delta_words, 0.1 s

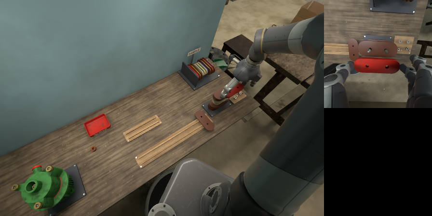R 374 625 475, 1 100 1, 85 -1 53, 125, tips 0 -77 176, 30 94 176, 0 71 178, -30 101 174. Base. Head 29 60. Camera 846, 0 87 50, 100 0 0

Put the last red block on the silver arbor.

R left 11 down 1 away 17 tipaway 0 close 15t500509502m500486501r500500500 B500500500
